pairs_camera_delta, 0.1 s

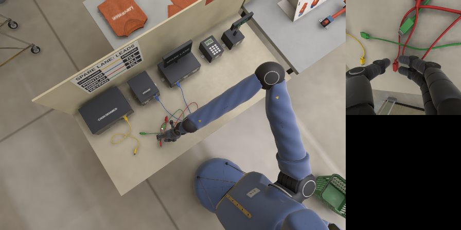R -50 162 1293, -39 33 86, 91 0 41, 19, tips 0 -45 176, 15 -4 167, -15 -3 167. Base. Camera 1339, 1 -17 -99

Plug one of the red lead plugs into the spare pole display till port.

position x=-2 y=+7 z=+2 thumb thumb_x=+0 thumb_y=+0 thumb_z=+0 index index_x=+0 index_y=+0 index_z=-1 middle middle_x=+0 middle_y=+0 middle_z=+0 | base forward=+0 left=+0 turn_left=+0.0
